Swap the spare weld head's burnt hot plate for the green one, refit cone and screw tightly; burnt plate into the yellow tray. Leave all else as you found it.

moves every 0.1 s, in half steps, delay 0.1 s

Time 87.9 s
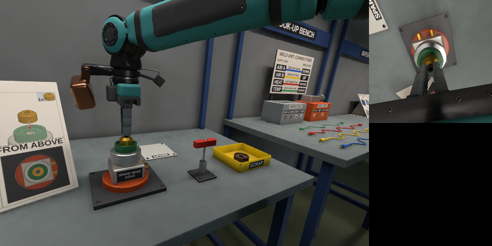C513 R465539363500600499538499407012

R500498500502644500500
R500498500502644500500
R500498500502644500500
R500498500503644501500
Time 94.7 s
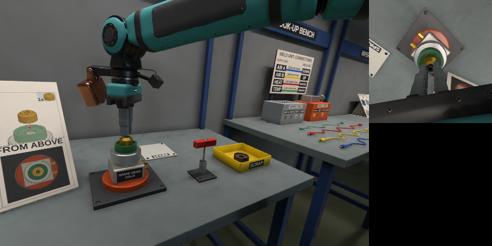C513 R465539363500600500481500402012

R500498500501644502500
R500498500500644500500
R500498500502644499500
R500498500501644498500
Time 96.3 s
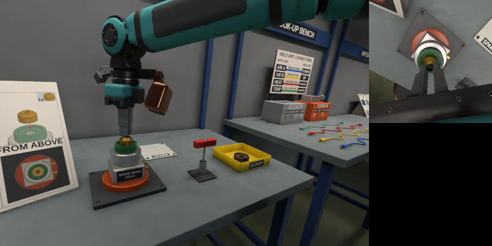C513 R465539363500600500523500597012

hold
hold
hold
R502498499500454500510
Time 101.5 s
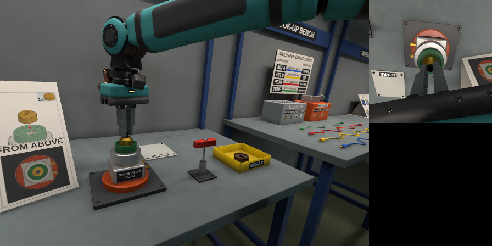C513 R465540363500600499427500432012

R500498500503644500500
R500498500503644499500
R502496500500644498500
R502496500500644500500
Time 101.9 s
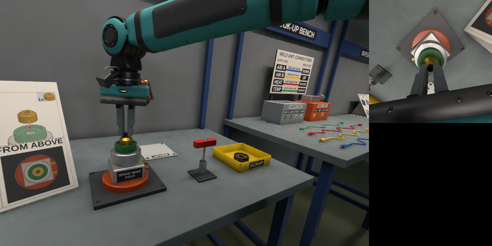C513 R465540363500600500400500506012

R502496500500644500500
R502496499502644499500
R502496499502644499500
R503496500501644499500
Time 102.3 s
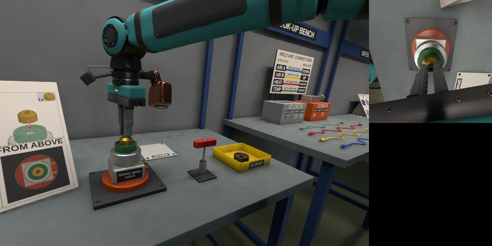C513 R465540363500600500436500577012

R503496499500644500500
R503496499500640500500
R502496500500608500500
hold
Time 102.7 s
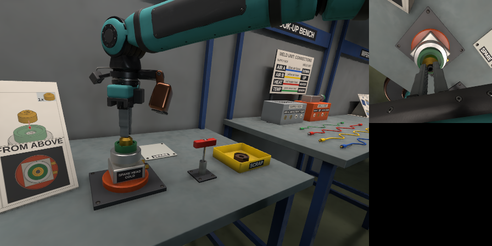C513 R465540363500600500511500599012

hold
R502496499500506500500
hold
hold
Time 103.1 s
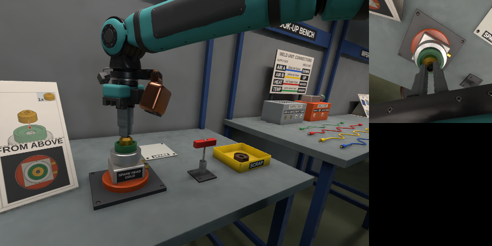C513 R465540363501600500530500596012

hold
R502496499501454502510
R502496499501408502500
R502496499500370500500
R502498498500358500500
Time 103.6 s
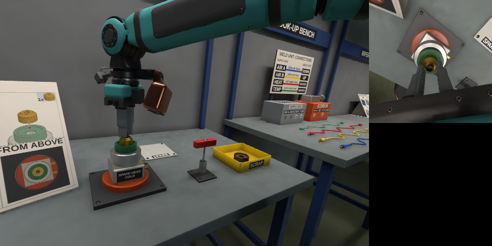C513 R465540363500600500511500599022

R502498498500356500500
R502498499500356500500
R504498497500356500500
R503498497502356501500
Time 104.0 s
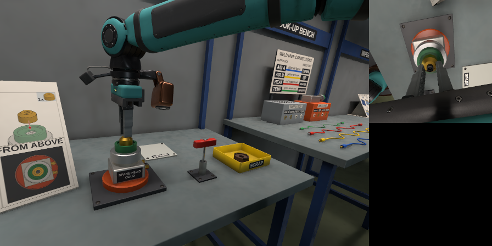C513 R465540363500600500436500577022

R503498498501356502500
R502496499501356502500
R502496499500356500500
R502496500500356500500
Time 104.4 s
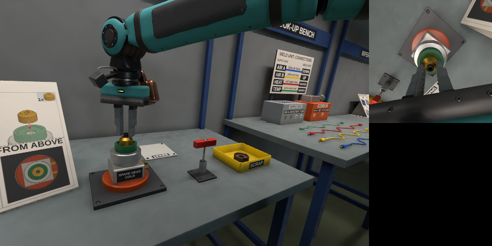C513 R465540363500600500400500506022

R502498498500356502500
R503498499499356502500
R504498498499356502500
R501496499500356500500
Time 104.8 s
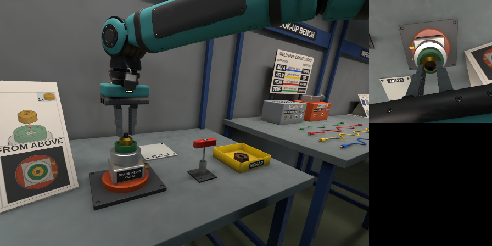C513 R465540363500600500428500431022

R502496499500356500500
R502496499500356500500
R504498499498356500500
R504498498498356500500
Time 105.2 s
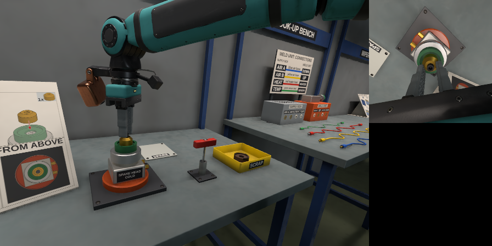C513 R465540363500600500501500400022

R502498498498358500500
R501498498499358502500
R501496498499356502500
R501496499499356501500
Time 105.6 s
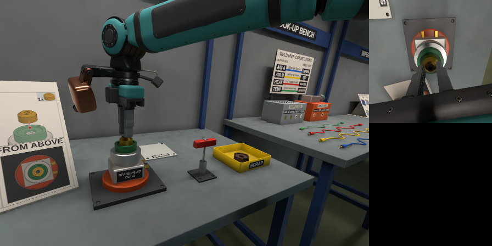C513 R465540363500600500573500432022

R503496498500356500500
R502498499500356500500
R502498500500356500500
R502498500500356500500
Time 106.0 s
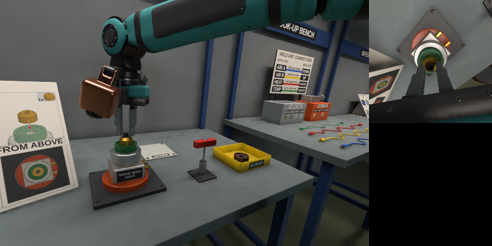C513 R465540363500600500600500506022

R502498499500376500500
R503498499500420500500
R502496497500482500486
R501496499500552500500
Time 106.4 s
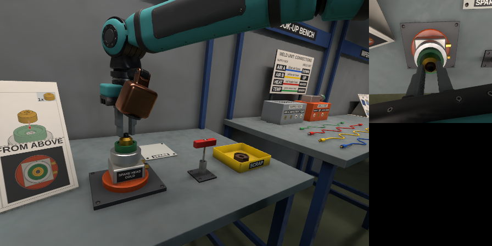C513 R465540363500600500571500570022

R501496499500604500500
R501498499500632500500
R501498498500642500500
R503498499500644500500
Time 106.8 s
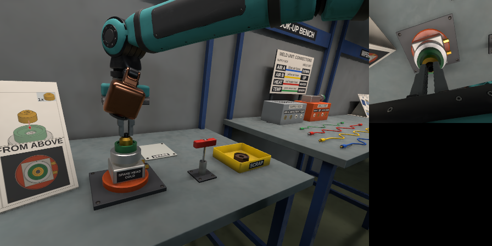C513 R465540363500600500593500536012

R502498498500644500500
R502498498502644500500
R501498498502644500500
R501498497501644502500
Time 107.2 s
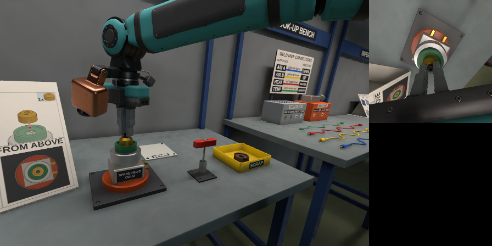C513 R465540363501600499590499457012

R500498497501644502500
R501498498502644501500
R501498498502644501500
R501498498502644501500
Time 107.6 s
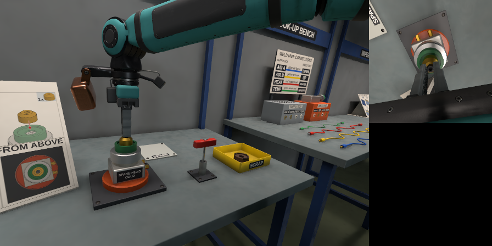C513 R465540363500600499530499405012

R500498500502644500500
R500496500502644500500
R500496500501644502500
R500496500501644502500
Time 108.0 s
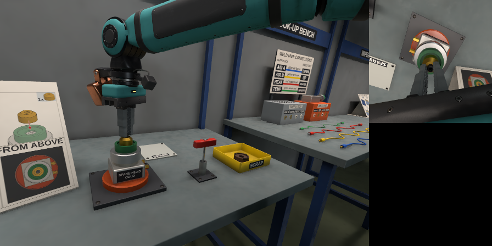C513 R465540363500600499451500413012

R500496500501644502500
R500496500501644498500
R500496500503644499500
R502498500502644499500
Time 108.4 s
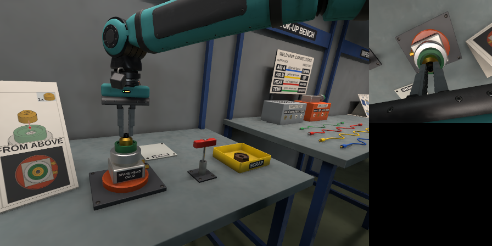C513 R465540363500600499403500476012

R502498500502644500500
R502498500500644500500
R502498499500644500500
R502498499500644500500
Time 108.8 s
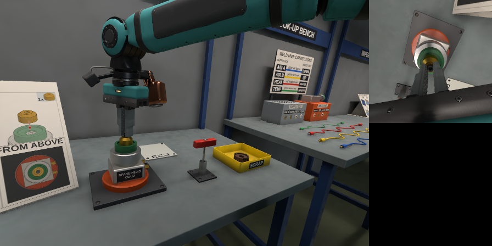C513 R465540363500600500416500554012

R501498499500644500500
R503498499500644500500
R503498499500642500500
R502498500500608500500
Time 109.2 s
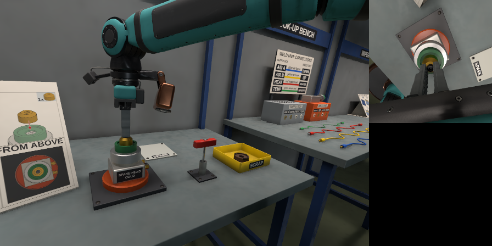C513 R465540363500600500482500598012

hold
R502496500500524500500
hold
hold
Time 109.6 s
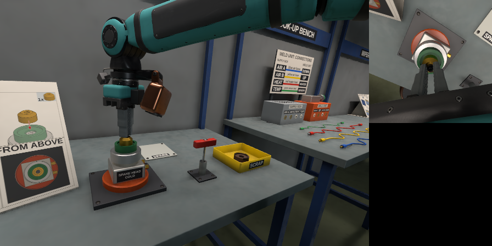C513 R465540363500600500529500596012

hold
R502496499500500500510
hold
hold
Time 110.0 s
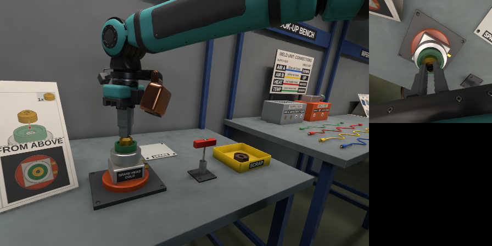C513 R465540363500600500530500595021

hold
R511498501500488500540
R532494507500464500540
R555492517500434500540
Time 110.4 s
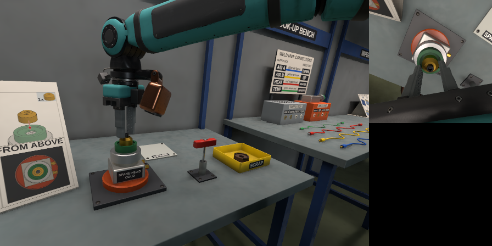C513 R465540363500600500529500596043

R580490523500406502540
R595492528500388502522
R602494531500378500500
R604492533502374500500
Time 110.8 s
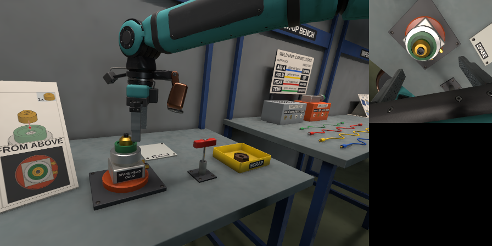C513 R476539367500600500484500599104

R603494532502374501500
R602494530502376501500
R602494530503378500500
R601494530502378499500
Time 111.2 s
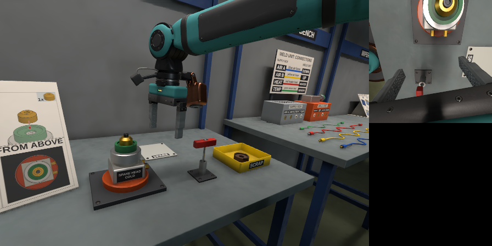C513 R492538372499600500424500565104

R601494531502378499500
R601494531502378499500
R597494529502384500500
R588496525502392500500
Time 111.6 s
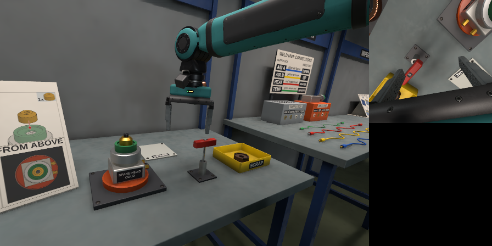C513 R508538377500600500400500501104

R570498519500416500500
R543500512500450500500
hold
hold
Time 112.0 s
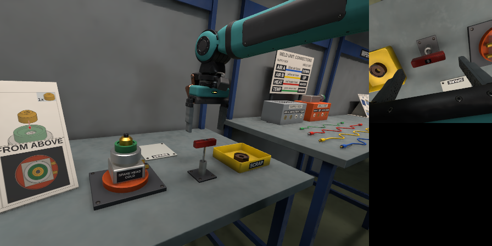C513 R521538381499600500413499451104

hold
hold
R501510498
R501522498
R501540498
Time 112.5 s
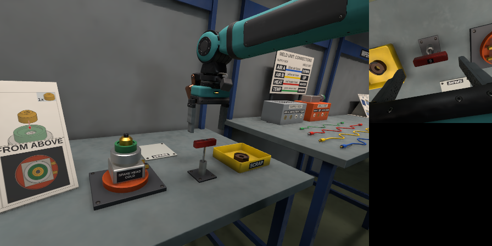C513 R521538381500600500414499449104

R501552498
R501556498
R501554498
R501544498
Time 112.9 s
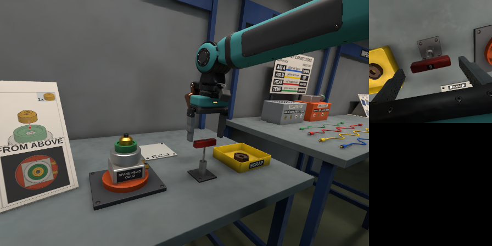C513 R521546381500600500414500449104

R501532498
R501518498
hold
hold
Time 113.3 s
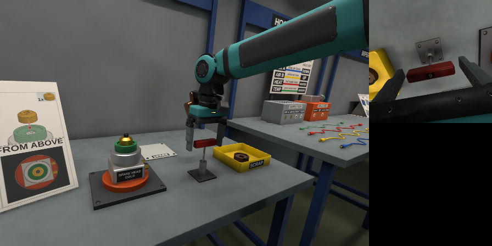C513 R521552381500600500414500450104

hold
R501498498500498500464
hold
hold
hold
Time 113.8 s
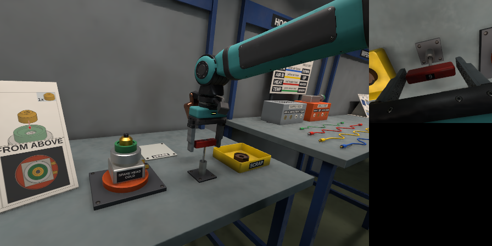C513 R521553381500600500414500449083

R503494499
R503474499
R501446498
R499412497500496500500
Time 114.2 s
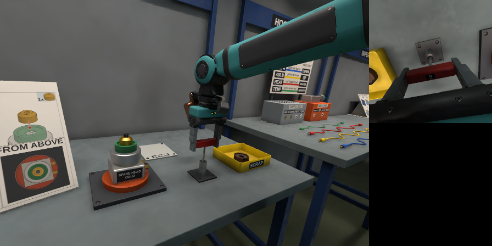C513 R521552381500600500414500449079

R493388496500490500500
R479374492500468500500
R463374487500442500500
R446390480500410500500
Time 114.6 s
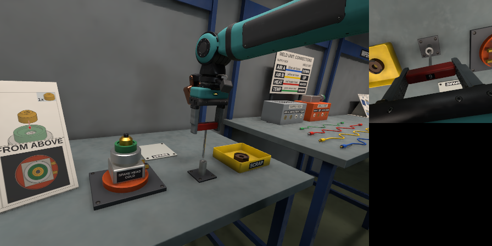C513 R520536381500600500417500444079

R432410476500388500500
R421432473500374500500
R418450471498368501500
R417464471498366501500
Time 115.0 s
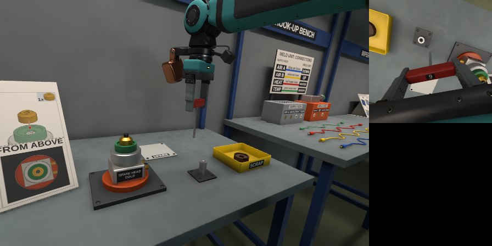C513 R510520378500600501460501408079

R418474472498366500500
R417480471498366500500
R418482471498366502500
R419484471497366501500
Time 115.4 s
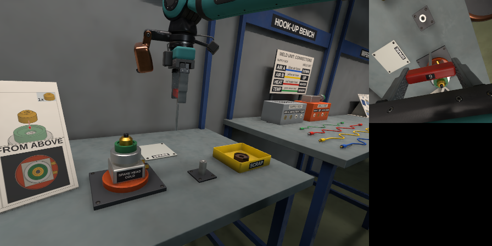C513 R496515373500600500534500406079

R419482472499366502500
R419484471499368501500
R418482472500368500500
R419482471500368500500
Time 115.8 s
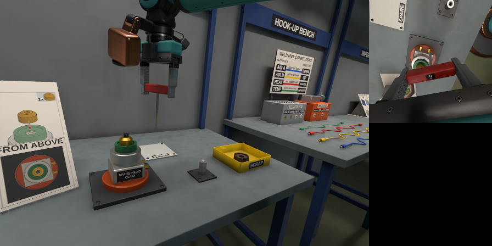C513 R483513369500600500590500455079

R421484473500370500500
R432498476498386500500
R448514481498410500500
R468516487499446502500
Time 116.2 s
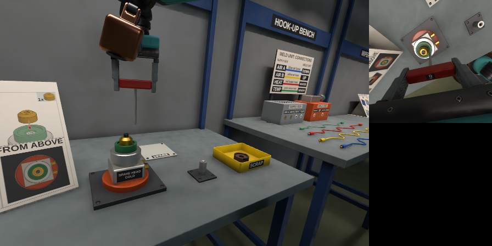C513 R469511365501600500596499526079

R488510493499474502500
hold
hold
hold
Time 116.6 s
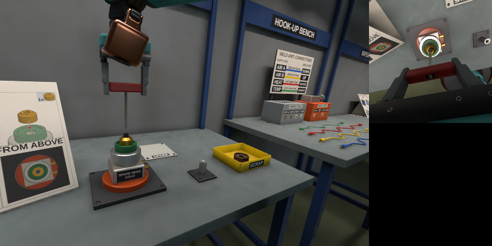C513 R465513363500600500587500549079

R501504498
R501508498
R501514498
R503514499
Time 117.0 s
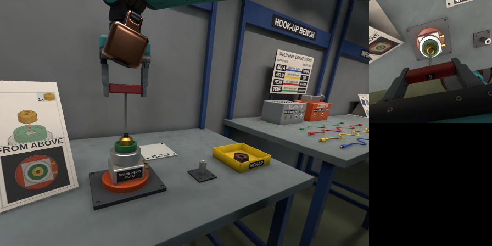C513 R465514363500600499587500549079

R504512497
R504508497503500499500
R502506496
R501506498
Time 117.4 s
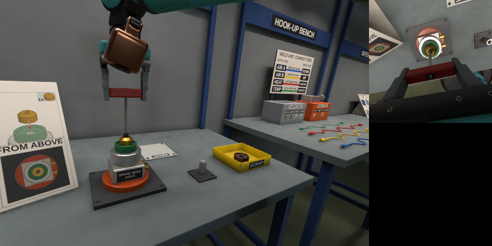C513 R465517363500600500587500549079

R503504499500500500500
hold
hold
hold
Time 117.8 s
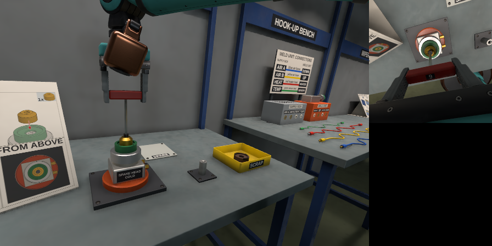C513 R465518363501600500587499549079

R501498498500544500500
R501502498500590500500
R501502498502628501500
R503502499502638501500
